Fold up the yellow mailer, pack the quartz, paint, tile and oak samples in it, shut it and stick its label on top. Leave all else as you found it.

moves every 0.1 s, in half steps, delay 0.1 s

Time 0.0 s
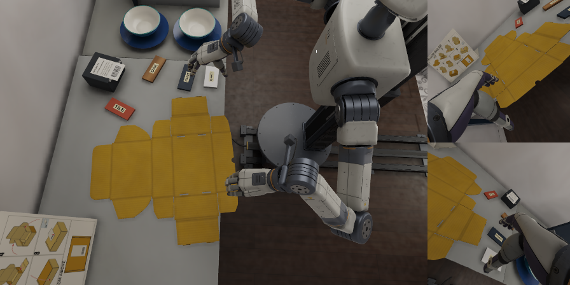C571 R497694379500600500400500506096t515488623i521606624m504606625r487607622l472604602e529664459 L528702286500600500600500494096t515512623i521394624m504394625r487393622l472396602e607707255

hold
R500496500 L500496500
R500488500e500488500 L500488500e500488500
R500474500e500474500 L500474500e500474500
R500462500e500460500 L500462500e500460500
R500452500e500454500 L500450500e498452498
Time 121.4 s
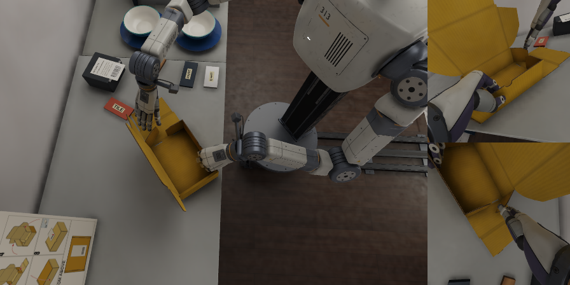C571 R455717358524589539452545425030t556604574i526644596m504653602r483645597l461620589e483667435 L494723315474594523592517536000t520457623i521445625m504449624r487452621l473451609e608708302

R551504399500534498500e506512418
R523504415500530500500i501500500e505504426
R504504444500520500500
R497502472500510500500m500500501
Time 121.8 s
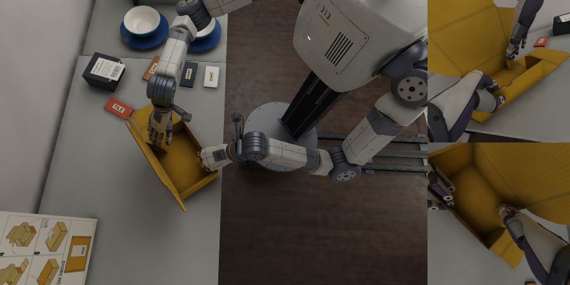C571 R467717340533588534438547437029t555604574i526643597m504653602r483645597l461620589e484669420 L494723315474594523592517536000t520457623i521445625m504449624r487452621l473451609e608708302

Rm501501500 Lt496473486i499522489m500508496r500501500
R497504496m502502498
R499496514500496500500m502504495
R499486541500488498500 Lt496473486m502507497
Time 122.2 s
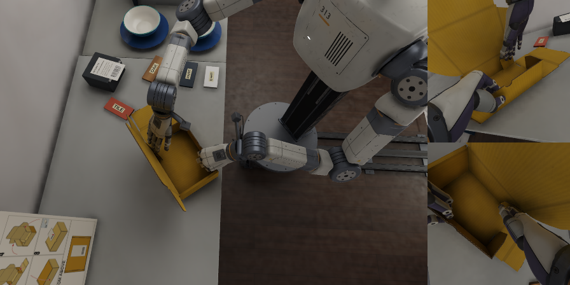C571 R467717336534588532435547440029t555604574i527643597m503651605r483645597l461620588e485669416 L494723315474594523592517536000t519457623i520445625m503449624r487452621l473451609e608708302

R486462568496476503500m501502497
R469440585489464508500m501501498
R457412579482466513500m500499501 Lm500508495
R456392563477480516500m499499501
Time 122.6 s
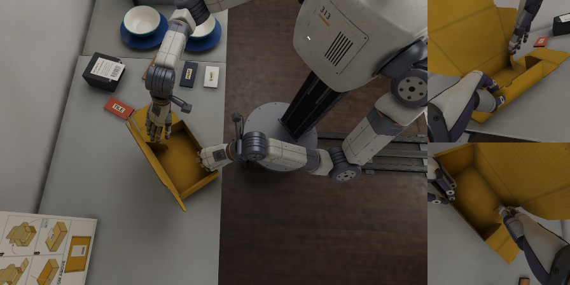C571 R464711347527590534443543430030t555604574i527643597m505654601r483645597l461621588e483666428 L494723315474594523592517536000t519457623i520445625m505448624r487452622l473451609e608708302

R453402531478494514500
R444434504487500508500
R442470484
R449488475 Li499523489m501507497r501501500
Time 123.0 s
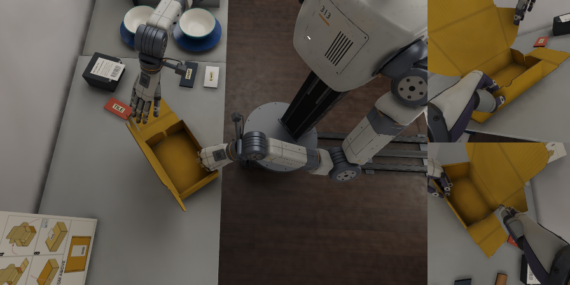C571 R455693355515596523447528420029t555604574i527643597m504653602r483645597l461621588e481660440 L494723315474594523592517536000t519457623i520445625m503448624r487452622l473451609e608708302

R470500489500498500500m499500500
R490506514498492500500
R506518556498482500500 Lt495474486i498521489
R513530595498470500500
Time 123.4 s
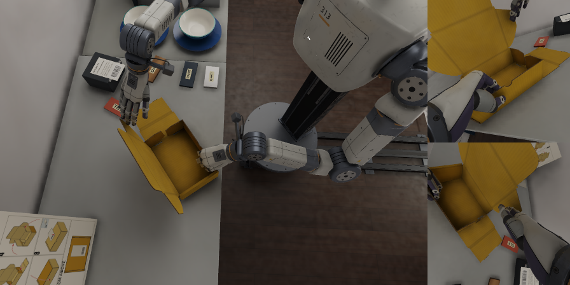C571 R449691354515596523448528419029t555604574i527643597m505652603r483645597l461621588e480658437 L494723315474594523592517536000t520457623i522445626m503449624r488452622l473451609e608708302

R505548617494460501500m500501499e534494624
R493564619486456501500 Li499523489
R476578614478454502500
R464584606470456501500
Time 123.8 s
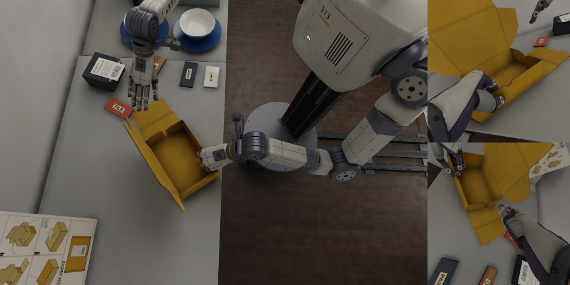C571 R450700374508597522470523408030t555604574i527643597m504653602r483645597l461621588e487658459 L494723315474594523592517536000t519457623i520445625m503448624r488451622l473451609e608708302

R457590601468456502500 Lt495474487i498522489r500501499
R453594598464456502500
R453590590466458504500l499502497
R457582579468464504500
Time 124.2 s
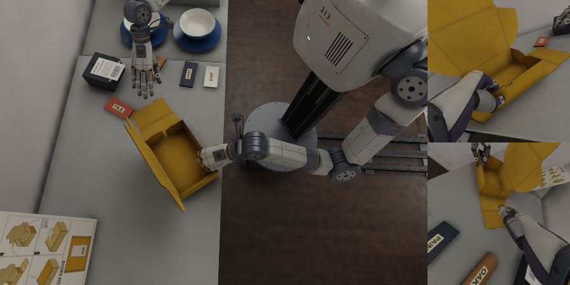C571 R442716394503600502499502400030t555604574i527643597m504653602r483645597l461621588e496659473 L494723315474594523592517536000t519457623i521445625m503448624r488451622l473451609e608708302

R471558552478474504500
R486530525488486502500l500502497
hold
hold
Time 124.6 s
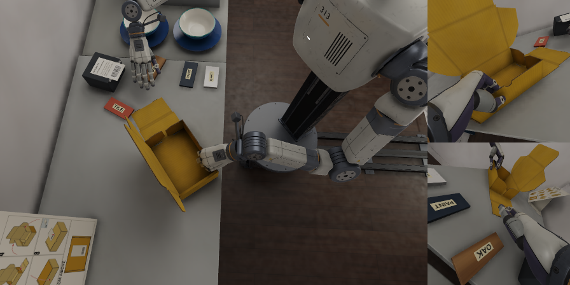C571 R436728405502599485517485403030t555604574i527643597m504653602r483645597l460621588e497666471 L494723315474594523592517536000t519457623i521445625m503448624r488451622l473451609e608708302

hold
R498502498
hold
R496508501502500498500 L502508500
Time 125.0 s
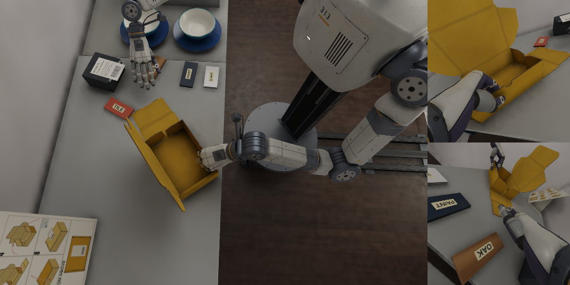C571 R436728405502599486517486403030t555604574i527643597m504653602r483645597l461621588e497666471 L494723315474594523592517536000t519457623i521445625m503448624r488451622l473451609e608708302

R494516501503498493500 L502492498
R492524503502494489500 L497470492507502495500
R494528503502492487500 L489448482515502491500
R497530505504492487500 L483438473522502486500
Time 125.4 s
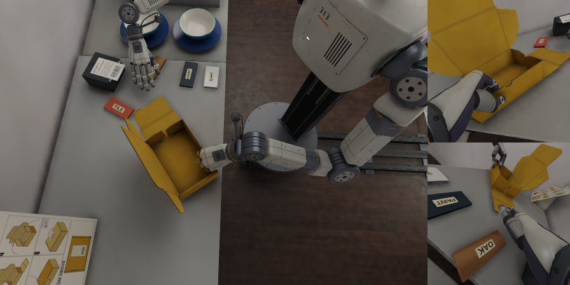C571 R436731405507599487519486403030t555604574i527643597m504653602r483645597l461621588e496667467 L494720314476594526592513536000t519457623i521445625m503448625r488451622l473451609e606708301

R496530503504492487500 L478442469527502483500
R499526496502492489500 L481454473526502485500
R507522484503492493500 L486468480518502489500
R522516455502492498500 L494484491509500494500
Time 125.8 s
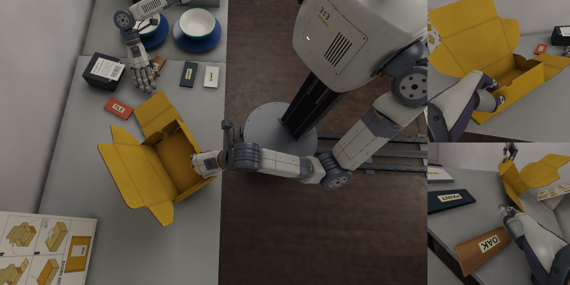C571 R436737405516598489523485404030t555604574i527643597m504653602r483645597l461621588e492670458 L490709309486590541593498536000t519457623i521445625m503448625r488451622l473451609e596702295

R538510420502492500500
R540506416 L505508503497500505500
R524504441498498502500 L510526510487500508500
R509506472497502507500 L516548523478498514500t494475487m501508496
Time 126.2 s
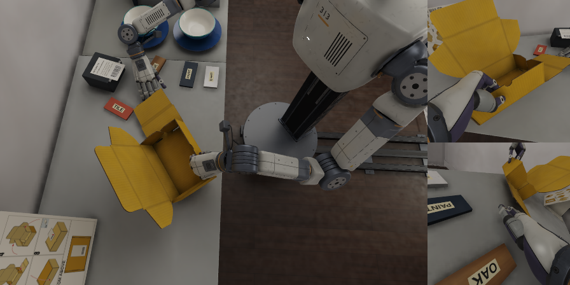C571 R442739392517598491527487405030t555604574i527643597m504653602r483645597l461621588e492673454 L490709309487590542593497536000t519457623i521445625m503448625r488451622l473451609e594701294

R504506487496502509500e506498513 L521564535471498517500
R502506489496502511500 L521566535473498517500
R503504483496500513500 L514556524482500511500
R508506464496498513500 L508544511491500506500
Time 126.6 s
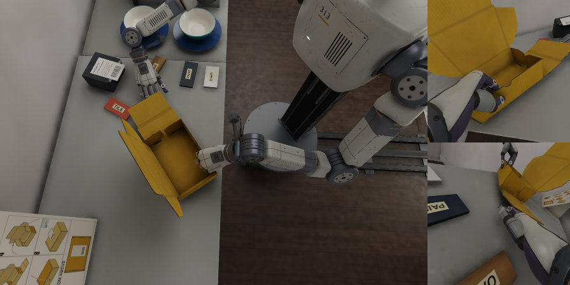C571 R443740389511599488527486405030t555604574i527643597m504653602r483645597l461621588e493674456 L494720314476594526592513536000t518457623i521445625m503448625r488451622l473451609e604707300

R510506445496494511500 L503528504
R515492424497490509500 L502520500
R517470414501488504500
R521440415511490504500
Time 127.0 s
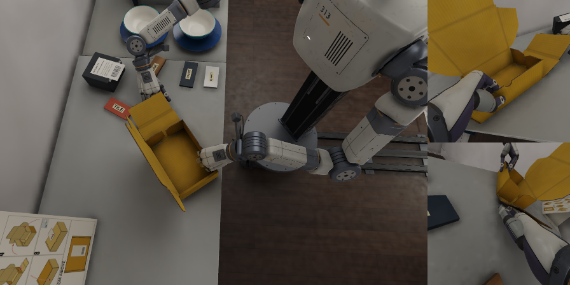C571 R445739377504599487533486406029t555604574i527643597m504653602r483645597l461621588e494676453 L494723315474594523592517536000t519457623i521445625m503448624r488451622l473451609e608708302

R529416424522492508500
R523424445522496510500m501501499
R513456471513498506500
hold
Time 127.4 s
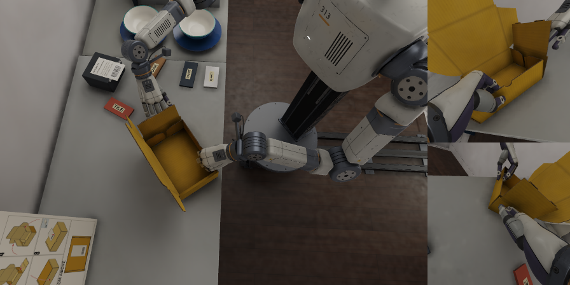C571 R449726365499600500537500407028t555604574i527643597m504650605r483645597l461621587e489671448 L494723315473594523592517536000t519457623i521445625m503448624r488451622l473451609e608708302

Rm501504495
Rm501505495
Rt501500500m500502497
Rt513490506i499495507m500498502r500500501
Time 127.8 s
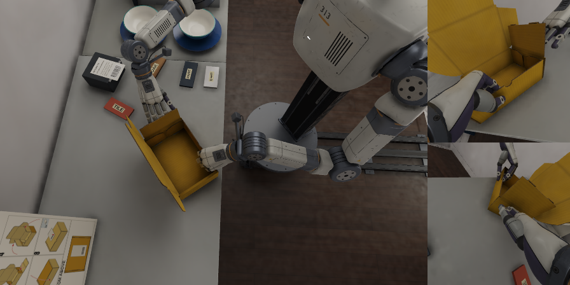C571 R450725365499600500537501407029t555604574i527643597m504653603r483645597l461621587e488670448 L494723315474594523592517536000t519457623i521445625m503449624r488451622l473451609e608708302

Rt523464523i497483517m500488510r501494507l500501499
Rt511435540i495473522m500474518r502485513l504495505
Rt474414544i496474518m500468516r504472519l508489511
Rt444419528i497479512m500474510r503477514l509487512
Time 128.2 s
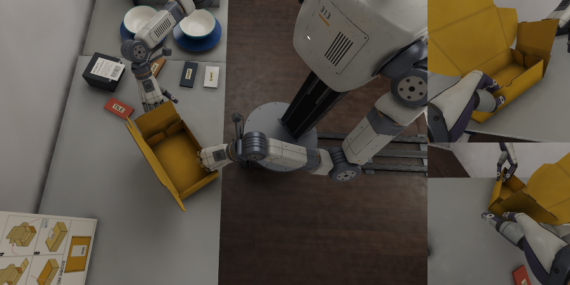C571 R450725365500600500537500407055t575556605i523622616m504632619r484634608l463619590e488671448 L494723315473594523592517536000t519457623i521445625m503448624r488451622l473451609e608708302

Rm500483504r502483508l506491507
Rt473474498m500486502r501488505l503495504
Rt487490497m500489500r501492503l502496503
Rm500493500
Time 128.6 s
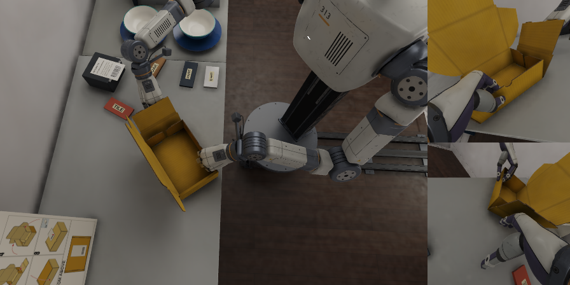C571 R450725365500600500537500407096t521490624i521605624m504605625r487610621l470607600e488671448 L494723315473594523592517536000t519457623i521445625m503448624r488451622l473451609e608708302

hold
Rt498500500m501500500 Lt495475487m501508495
Rm500502500
Rm500503500
Rm500504500
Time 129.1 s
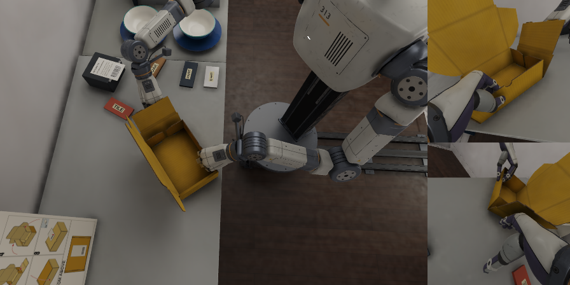C571 R450725365500600500537500407096t515488623i521605625m504602625r487607621l472604602e488671448 L494723315473594523592517536000t519457623i521445625m503449624r488451622l473451609e608708302

R500492490493500493500t500509502i500490501m500490500r500490500l500493504
R505470471472504481500t500511501i500488501r500488500l500491505
R508452454458506471500t500513501i500488500m500489500r500488500l500491504 Lm502507496r499500500
R511444447458506469500t500511500i500490500m500488500r500488500l501490504e505516485
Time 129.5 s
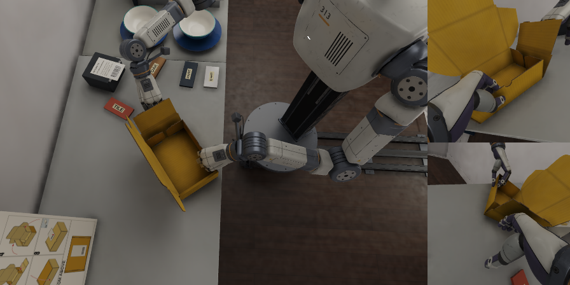C571 R451721361507599489535487407081t515497625i521594626m504593626r487597622l472597606e489671447 L494723315473594523592517536000t519457623i521445625m503449624r488451622l473451609e608708302

R513446451467502477500t500511500i500489500m500488500r500488500l501492502e499508484
R515454461481502487500t500511500i500489500m500489500r500488500l500491501
R516462467491500494500t500510500i500491500r500494500 Lt495476488m501509495
R516472467498498498500t500503500r500495500l500495500
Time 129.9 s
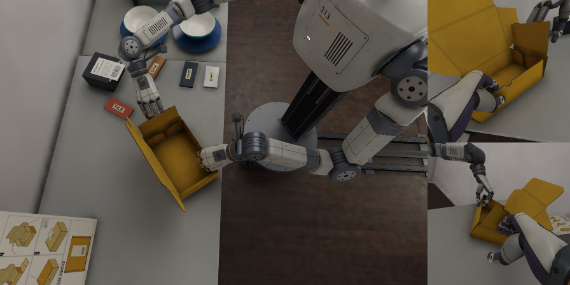C571 R454711352520593470530465411053t515511625i521580626m504579626r488582622l473585609e489674445 L494723315473594523592517536000t519457623i521445625m504448624r487451622l473451609e608708302

R516480463500494502500t500502500r500496500l500495500
R517488460505490507500t500499500 Lt494477488r501504498
R517496460508488509500t500506499i500496499m500498499
R517504460508488511500t501514498i500493499m500497499
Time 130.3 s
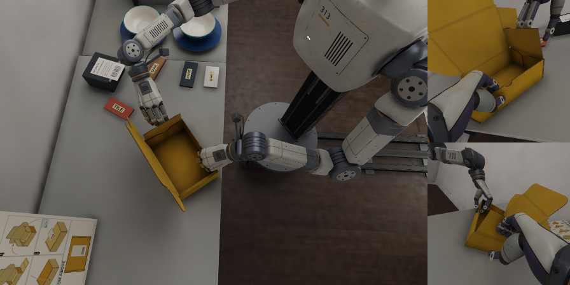C571 R458707345519594472535467413047t515514625i521577626m504576625r488578622l472580609e488673441 L494723315473594523592517536000t519457623i521445625m504448624r487452621l473451609e608708302

R516514465508490509500t500502500i500501500m500502500
R515520469508492509500m500505501 Lt494476488r501502499
R511526474507492507500i500506501m500506501
R510532476505492507500i500507501
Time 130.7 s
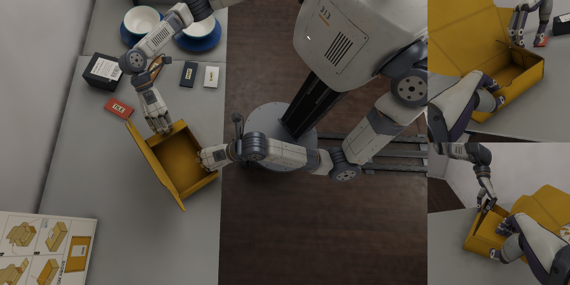C571 R461709339515596478543474414040t515518624i521572625m504576625r488577622l472579609e487672435 L494723315473594523592517536000t519457623i521445625m504448624r487452621l473451609e608708302

R505534481505494505500i500508501m500503501
R501538486507494505500
R496540491509494506500i501505500m500499500
R492542491510494508500i500499500
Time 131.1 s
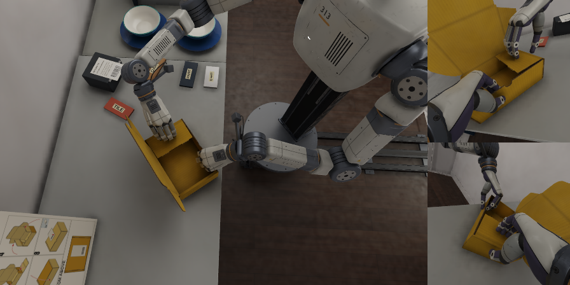C571 R462715336512598482548478415047t515517625i521579626m504578625r488577622l472579609e487674430 L494723315473594523592517536000t519457623i521445625m504448624r487452621l473451609e608708302

R491536494509496506500
R493522497i500497500
hold
hold
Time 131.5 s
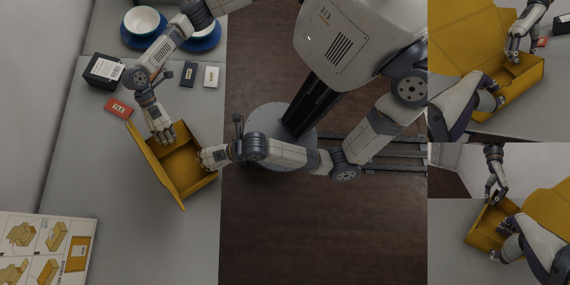C571 R461720335509599487551484415046t515517625i521577626m504578625r488577622l472579609e487674426 L494723315473594523592517536000t519457623i521445625m504448624r487452621l473451609e608708302

hold
R496518503507500503500t500505500i500494500m500500501r500495500l500494500
R494530503511500506500m500501500
R494538503514502510500t500505500i500499500r500495500l500494500 Lt495476489
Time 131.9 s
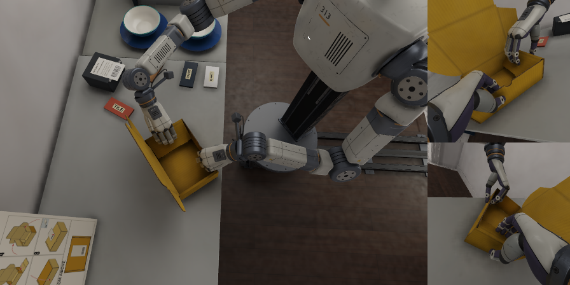C571 R461721335508599488551486415042t515519625i521575626m504578626r488575622l472576609e487674426 L494723315473594523592517536000t519457623i521445625m504448624r487452621l473451609e608708302

R495540505514502510500t500504500r500501500l500494500
R495536505514500510500t500504500r500501500l500494500
R494530503514500508500t500504500l500495500e496492491
R492520499511500506500t500505500l501500500
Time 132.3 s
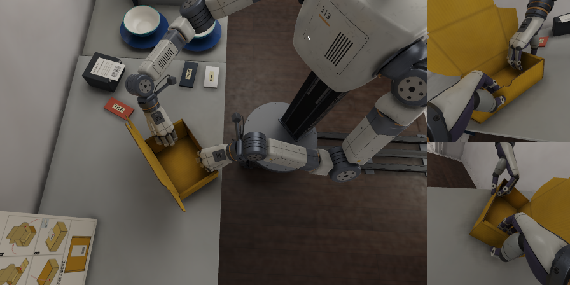C571 R460728336501600497552497414038t515524625i521575626m504579625r488575622l472570609e487674424 L494723315473594523592517536000t519457623i521445625m504448624r487452621l473451609e608708302

R491514497507500505500t500505500l500501500
R491510496505498503500t500505500
R489508496504498501500t500504500
R489508494504498501500t499504500
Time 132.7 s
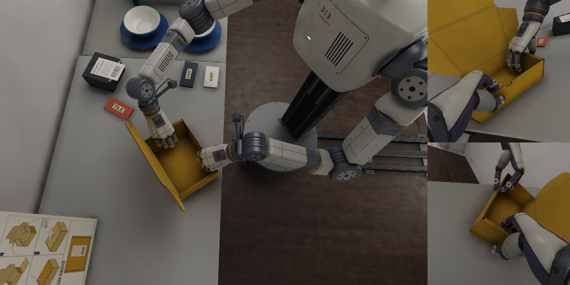C571 R459730335498600502553503415032t516530625i521576626m504579625r488575622l473571609e486673422 L494723315473593524592517536000t519457623i521445625m504448624r487452621l473451609e608708302

R488506492t499504500r500499500
R488506492502498502500t500504500
R489504494t501506498i500495499m500498500l500502500
R489504496t502522491i499486497m500494499r500496499 Lt496476488
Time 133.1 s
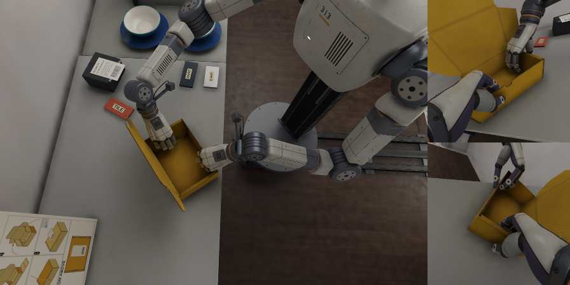C571 R458731334497600504554505416029t515533625i521577626m504579625r488576622l472571609e486672419 L494723315473594523592517536000t519457623i521445625m504448624r487452621l473451609e608708302

R490502500497500496500t504535482i499478495m500490498r500494499l500502500
R487500504488500492500t504538479i499476493m500489497r500493499
R487498506481500487500i499475493l500498500
R489496508479500485500t504532481m500491497r500493499
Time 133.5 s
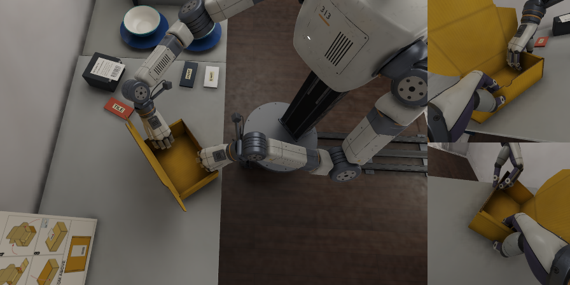C571 R456731335500600499554500416013t516543621i521570625m504572624r488572621l473573609e486672418 L494723315473594523592517535000t519457623i521445625m504448624r487452621l473451609e608708302

R497496505479500485500t504526485i499482494m500494499l500497500
R495496505481502487500r500496500l500497500 Li498521490m500508496r500501500
R491496506484504489500m500498500r500497500
R493498505488504490500t504528484i500485495r500497500
